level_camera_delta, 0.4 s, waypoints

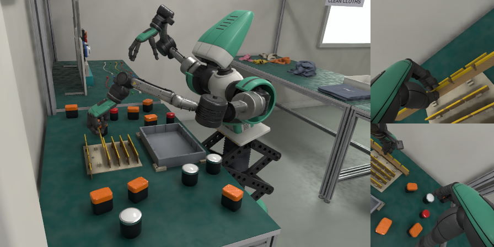R -173 253 1311, 0 100 0, -89 0 -45, 96, tips 15 -12 123, 21 106 124, 4 106 125, -13 107 122, -28 104 102. L -301 472 968, 0 100 -1, 93 0 37, 0, tips 15 -41 124, 23 -55 126, 7 -55 125, -10 -41 58, -22 -41 53. Camera 590, 2 40 92, 100 -5 0

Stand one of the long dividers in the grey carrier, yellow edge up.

R500500500 L604497541500500500500t502489496i499506498m499505497r500499498l500499498
